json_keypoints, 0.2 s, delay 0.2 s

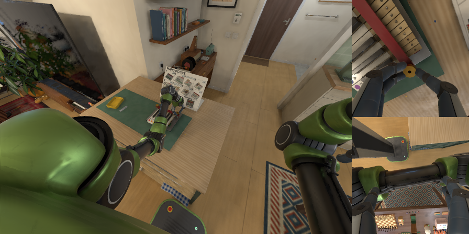R 271 -206 1447, 0 0 -100, 100 0 0, 126, tips 0 -75 146, 12 74 147, -12 74 147. L 688 360 974, 0 0 -100, 77 -64 0, 17, tips 0 18 144, 12 -16 146, -12 -16 146. Base. Head 30 48. Camera 104 40 1663, 58 33 -75, 50 -87 0
{"right": {"points": [271.0, -206.4, 1566.8, 197.6, -206.5, 1447.0, 343.7, -206.5, 1446.6], "thumb": [0.0, -74.8, 145.6], "index": [11.5, 73.6, 146.7], "middle": [-11.5, 73.6, 146.7]}, "left": {"points": [688.0, 359.5, 1094.3, 701.6, 348.0, 974.2, 673.4, 371.2, 974.4], "thumb": [0.0, 17.7, 144.3], "index": [11.5, -16.2, 146.0], "middle": [-11.5, -15.6, 146.3]}, "base": [0.0, 0.0, 0.000], "head": [0.523, 0.838]}

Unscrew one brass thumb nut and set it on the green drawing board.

{"right": {"points": [270.6, -206.2, 1566.9, 197.3, -206.2, 1447.1, 343.4, -206.2, 1446.7]}, "left": {"points": [687.8, 359.4, 1099.2, 697.8, 355.8, 979.2, 677.4, 363.5, 979.2], "thumb": [0.0, 7.7, 141.3], "index": [11.5, -7.1, 143.9], "middle": [-11.5, -5.4, 143.3]}, "base": [-0.1, 0.0, 0.000]}
